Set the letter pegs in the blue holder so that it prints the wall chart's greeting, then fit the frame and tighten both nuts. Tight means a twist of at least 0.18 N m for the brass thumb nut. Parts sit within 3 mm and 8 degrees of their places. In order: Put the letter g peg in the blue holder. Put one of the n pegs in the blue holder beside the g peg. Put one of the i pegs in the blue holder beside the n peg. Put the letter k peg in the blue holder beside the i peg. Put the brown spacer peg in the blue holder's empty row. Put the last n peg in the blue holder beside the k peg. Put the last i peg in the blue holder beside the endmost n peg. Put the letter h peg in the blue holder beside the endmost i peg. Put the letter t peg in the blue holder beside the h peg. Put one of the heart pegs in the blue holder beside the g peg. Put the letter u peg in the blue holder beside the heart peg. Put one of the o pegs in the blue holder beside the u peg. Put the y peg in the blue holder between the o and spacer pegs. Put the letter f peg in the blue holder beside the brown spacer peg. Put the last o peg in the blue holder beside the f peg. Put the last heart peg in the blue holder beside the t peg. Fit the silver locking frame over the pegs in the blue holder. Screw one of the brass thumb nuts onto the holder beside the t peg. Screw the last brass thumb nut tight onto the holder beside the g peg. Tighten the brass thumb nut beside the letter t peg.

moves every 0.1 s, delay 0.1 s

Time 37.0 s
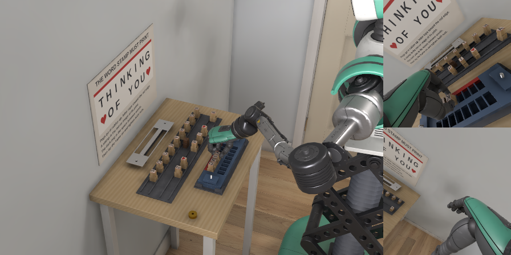C537 R560668658500600499408501538096t515488623i521606624m504606625r487607622l472604602e663630676 L519764564489599503592511462004t515467624i516441625m506455563r490457556l478458551e568699472

L500501500
hold
Lt501490497i501510497
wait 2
Lt501495499i501505499
Lt501500500i501500500
Lt500501500i500499500
Lt500502500i500499500
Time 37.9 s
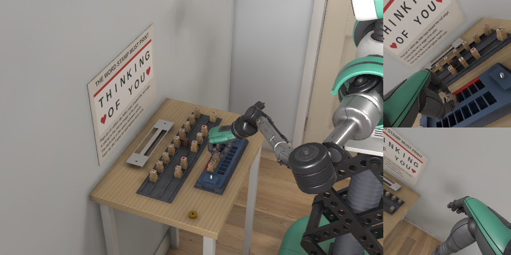C537 R560668658500600499408501538096t515488623i521606624m504606625r487607622l472604602e663630676 L519764564489599503592511462005t516467624i516439625m506455563r490457556l478458551e568699472

Lt500502500i500498500
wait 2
Lt500501500i499498500m500501505r500500503l500501504
L500495500m500501504r500501504l500501503
L500485500m500501508r500502507l501502506
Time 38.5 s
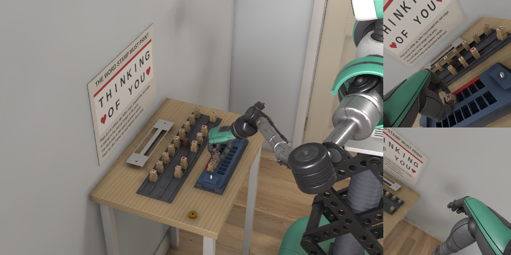C537 R560668658500600499408501538096t515488623i521606624m504606625r487607622l472604602e663630676 L519764564489599503592511462008t515470624i516437625m506456564r490457557l478459551e568699472

L498479502t500501500r500501504l500500503
L494480506r500499503l500500503
L488487510499492500500m500500502r500500502l500500502
L483494515499478501500m500500502r500500502e472513530
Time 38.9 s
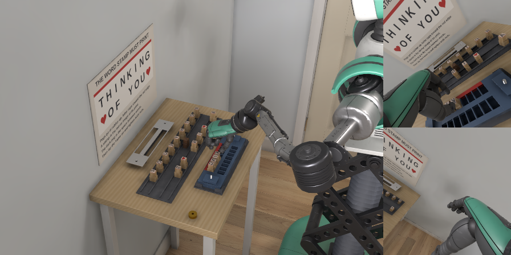C537 R560668658500600499408501538096t515488623i521606624m504606625r487607622l472604602e663630676 L517757565489599503592511463010t515471624i515435626m507457571r490458563l478460557e566699474

L480499518500468502500m500500502
L479500520500464502500r500501501l501500501
L479501519499463502500m500499501r500501501
L480501519499463502500
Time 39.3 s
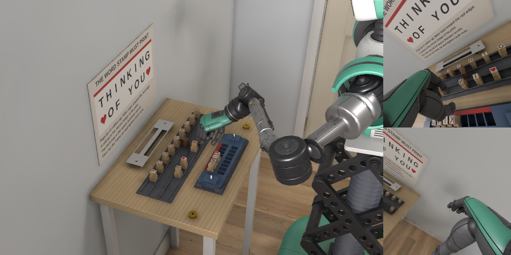C537 R560668658501600499408501538096t515488623i521606624m504606625r487607622l472604602e663630676 L510757571488599499599512498010t515471624i515435626m507457573r490459565l478460558e556705486

L480501519499463503500r500500501l500501501
L479501519499463503500r500500501e483512563
L479501519499463502500e488507564
L480502519499463502500e489494564
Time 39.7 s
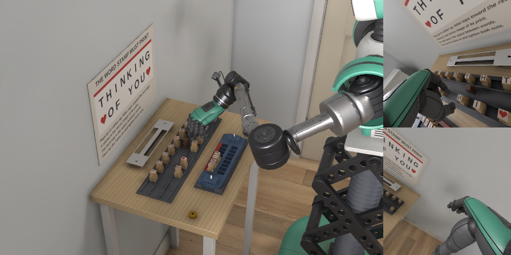C537 R560668658500600499408501538096t515488623i521606624m504606625r487607622l472604602e663630676 L502757578488599492587514547010t515471624i515435626m507456574r490460566l479461560e548712510

L482505518499464502500e491480562
L484510514499465503500e495477560
L489509508499473502500e500485546
L495505503500486501500e501493523
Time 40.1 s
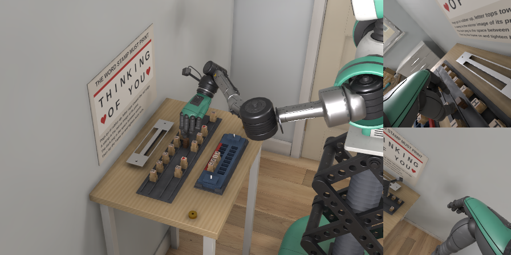C537 R560668658500600499408501538096t515488623i521606624m504606625r487607622l472604602e663630676 L494760585492599486553517583010t515471624i515435626m507456574r490460566l479461560e545707536

L499501500e500499506
hold
L501500499500500500500
L500501500
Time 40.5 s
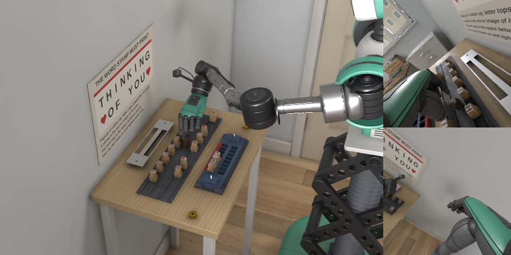C537 R560668658501600499408501538096t515488623i521606624m504606625r487607622l472604602e663630676 L493761586493599485541517589010t515471624i515435626m507456574r490460566l479461560e545705541

L500506500500498500500
L501512500500497500500
L501514499
L500512499
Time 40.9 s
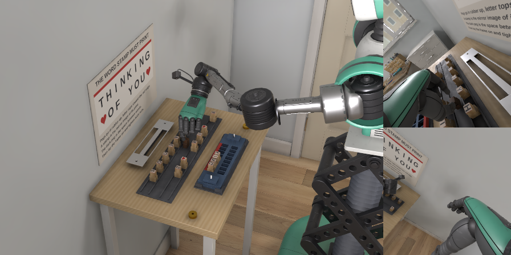C537 R560668658500600499408501538096t515488623i521606624m504606625r487607622l472604602e663630676 L493764586493599484539517590010t515471624i515435626m507456574r490460566l479461560e546707543

L500506499
hold
hold
Lt500498500i500503500
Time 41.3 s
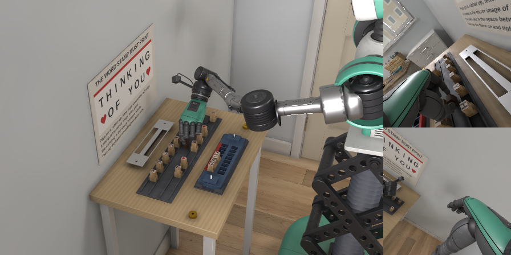C537 R560668658500600499408501538096t515488623i521606624m504606625r487607622l472604602e663630676 L493767586493599484539517591010t515471624i515435626m507456574r490460566l479461560e546708543

L500500500i500504499
Lt501488497i502513496m500500498r500500498l500499498
Lt499497500i500502500m500500501r500501500l500499500
Lt500495499i501505499m499500500r500500499l500500499
Lt500494498i501506498m500500499r500500499l501500499
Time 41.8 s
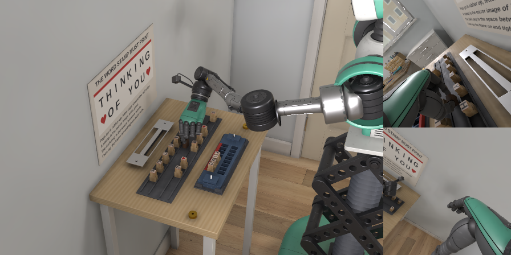C537 R560668658501600499408501538096t515488623i521606624m504606625r487607622l472604602e663630676 L493767586493599484539517591004t515468624i516440625m507456573r490460565l478461559e546708543

L500497500t501492498i502510497m500500497r500500498l501500498
L500485500t501491497i501510497m500500497r500500497l500500498
L501472500500502500500t501489497i501510497m500500497l500500498e493479493
L506465496499512498500t501488497i501511497m500500497r500499498l500500498e488467480
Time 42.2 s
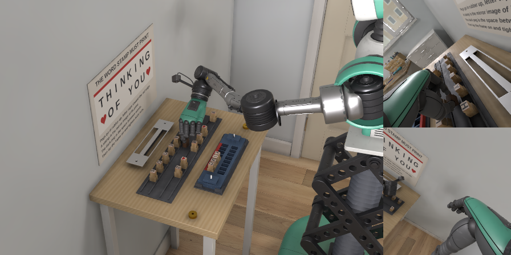C537 R560668658501600499408501538096t515488623i521606624m504606625r487607622l472604602e663630676 L493765586493599484539517591004t515468624i516441625m506456571r490460563l479461557e546707543

L513468492498523496500t501487496i502512496m500500497r500499498l500499498e488461465
L522481486497532494500t501486495i502514495m500500497r500499498l500499498e492470452
L528492483497537493500t502484495i503515495m500500497r500500497l500499498e498480446
L531499481497539492500t502485495i503514495m500500497r500500497l500499498e503488444
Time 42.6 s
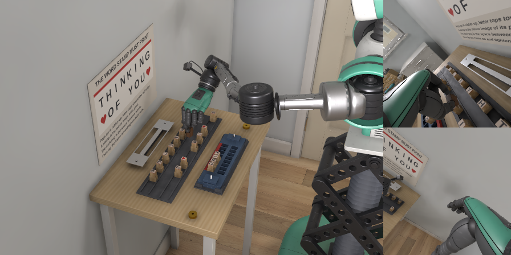C537 R560668658501600499408501538096t515488623i521606624m504606625r487607622l472604602e663630676 L498753583492598484563517576003t515467624i516441625m507456568r490459561l478460555e542694530

L532500482497539493500t502487496i502512496m500500497l500499498e507488446
L533501483497539493500t502489497i501511496r499499498l500499498e511490446
L532500483498539493500t501490498i500509497m500499498e516491446
L531499483498538492500t501491498i501508497e520491447
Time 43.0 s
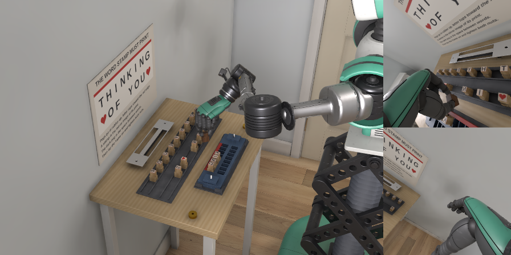C537 R560668658501600499408501538096t515488623i521606624m504606625r487607622l472604602e663630676 L512753575492598484596511524004t516467624i516441625m507456564r490459557l478458552e546688503

L531500482497538493500t501492498i501507498r500499499
L531504483497536493500t501494498i501505498
L528510484498532494500t501495499i501504499m500501501r500499500
L518518490499520496500t500496499i500504499m500501503r500500502l501501501
